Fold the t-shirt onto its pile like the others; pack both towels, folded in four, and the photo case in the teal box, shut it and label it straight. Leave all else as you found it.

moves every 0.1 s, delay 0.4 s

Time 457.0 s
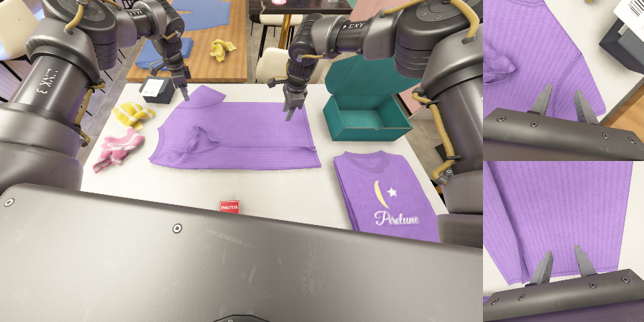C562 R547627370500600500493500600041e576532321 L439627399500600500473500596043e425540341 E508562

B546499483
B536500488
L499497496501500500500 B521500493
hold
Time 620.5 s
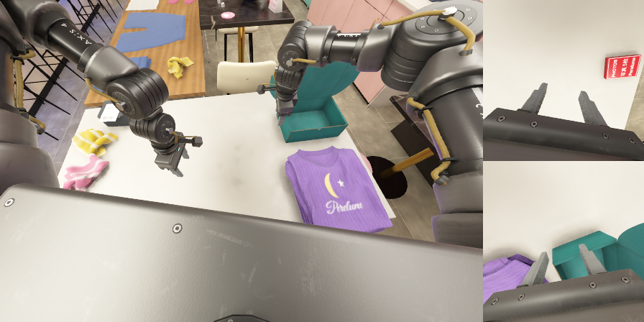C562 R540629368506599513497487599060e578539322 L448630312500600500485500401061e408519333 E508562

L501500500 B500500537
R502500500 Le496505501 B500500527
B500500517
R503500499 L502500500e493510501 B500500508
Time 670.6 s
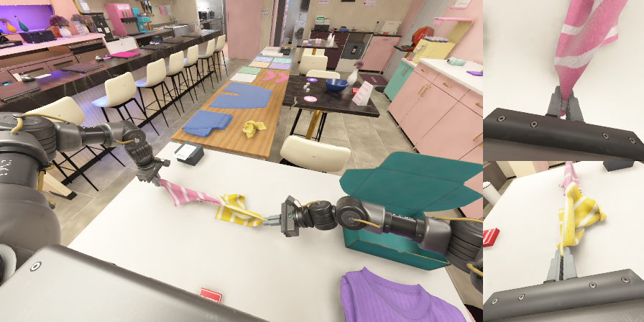C545 R522656319420557516520500598003e627593276 L400659368500600500480500402009e376556323 E515545

hold
L496500501
L492500502
L489500503
L488499503
L488499503
L489500503
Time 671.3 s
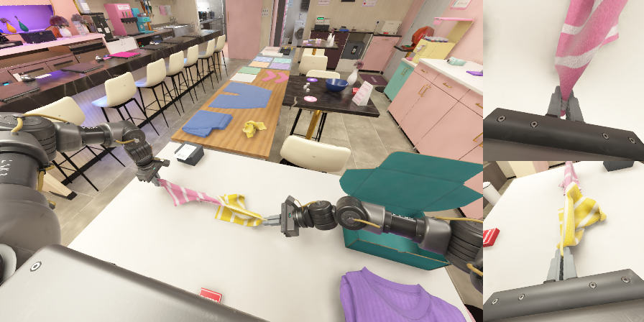C545 R522656319420557516520500598003e626593276 L399659369500600500480500402009e376556323 E515545

L492500502
hold
hold
hold
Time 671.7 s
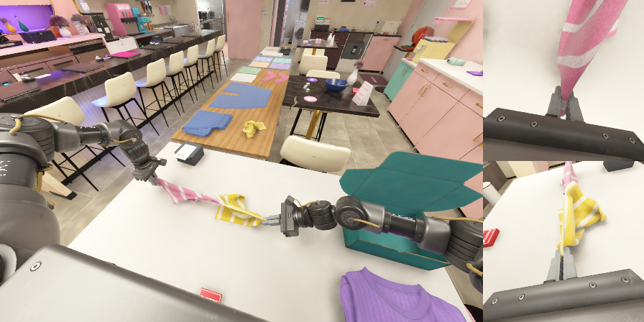C545 R521656319420557516520500598003e626593276 L395659370500600500480500402009e375557322 E515545

L493499501
L488500503
L485500504
L485500504
hold
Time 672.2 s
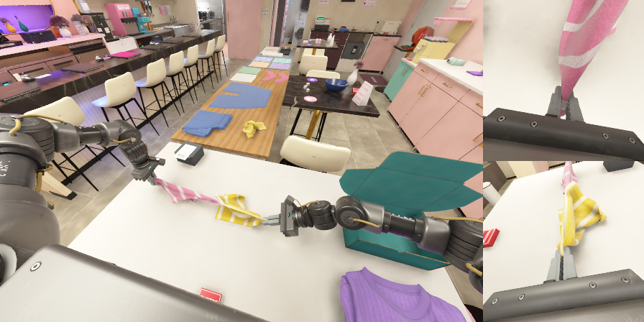C545 R521656320420557516520500598003e626593276 L394659370500600500480500402009e375557322 E515545

hold
L500499500500500500495
hold
hold
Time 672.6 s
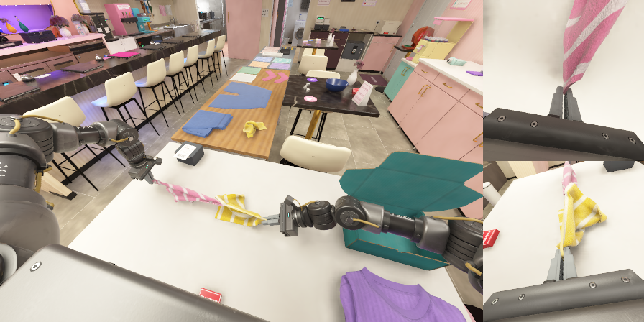C545 R521656319420558516520500598003e626593276 L390659371500600500480500402002e375557322 E515545

R500500500 L500500500
hold
hold
hold
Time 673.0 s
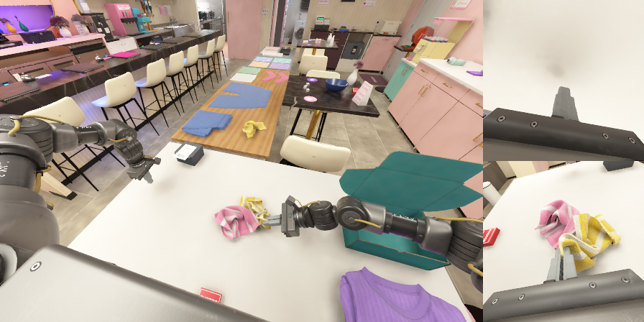C545 R522656319420557516519500598003e627593276 L389659371500600500480500402000e375557321 E515545

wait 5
R496483502 L502492495500500498510
R492466504500500499500 L505484491499501496517
R490456506500500498500 L506479489499501495500
R489455505500500498500 L506478489499501495514
